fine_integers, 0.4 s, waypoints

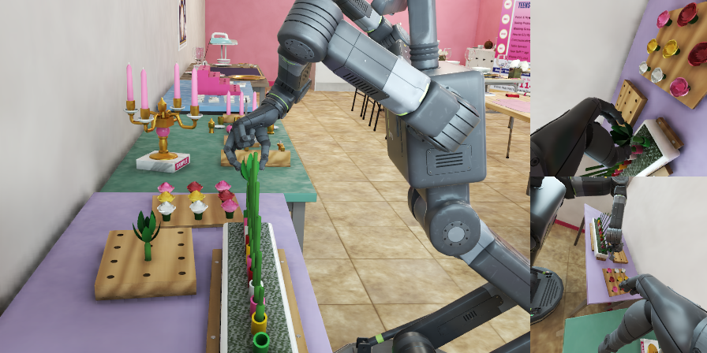R 291 -330 396, 0 0 -100, 50 86 0, 96, tips 15 -12 123, 21 106 124, 4 106 125, -13 107 122, -28 104 102. L 451 107 178, -6 57 -82, -99 -10 0, 36, tips 15 -18 124, 24 -69 125, 7 -69 125, -10 -42 59, -22 -41 53. Base. Camera 385 1259 501, 2 -96 -29, -100 -3 3
29064,-32989,39635,-8194,-30326,5,9600,1494,-1203,12306,2111,10564,12424,395,10632,12533,-1254,10667,12163,-2815,10435,10223,45136,10677,17773,-19770,17867,6198,3619,1536,-1793,12442,2381,-6919,12467,654,-6906,12542,-996,-4160,5932,-2152,-4066,5344,0,0,0

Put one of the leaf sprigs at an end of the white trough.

29112,-32926,39646,-8206,-30323,54,9600,1492,-1200,12307,2113,10562,12425,393,10631,12533,-1256,10666,12164,-2816,10434,10224,45135,11108,17147,-19773,17865,6194,2134,1556,-2365,12387,2365,-6749,12429,640,-6511,12433,-1040,-4112,5994,-2121,-4069,5331,4,59,1
